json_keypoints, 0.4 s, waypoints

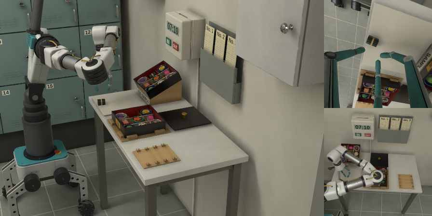R 347 -290 101, 2 -16 -99, 97 -25 6, 36, tips 0 -47 199, 11 7 200, -11 7 200. Base. Camera -275 -2468 1047, 36 83 -43, 92 -40 0
{"arm": {"points": [345.5, -271.1, 219.3, 320.4, -283.4, 99.3, 374.5, -297.2, 102.4], "thumb": [0.0, -46.9, 199.3], "index": [11.3, 6.6, 199.9], "middle": [-11.3, 6.6, 199.8]}, "base": [0.0, 0.0, 0.000]}

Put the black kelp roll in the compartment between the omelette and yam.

{"arm": {"points": [341.4, -251.0, 204.4, 315.2, -266.2, 84.9, 370.9, -273.8, 86.9], "thumb": [0.0, -47.2, 199.6], "index": [10.5, 5.9, 199.1], "middle": [-11.0, 6.9, 199.6]}}
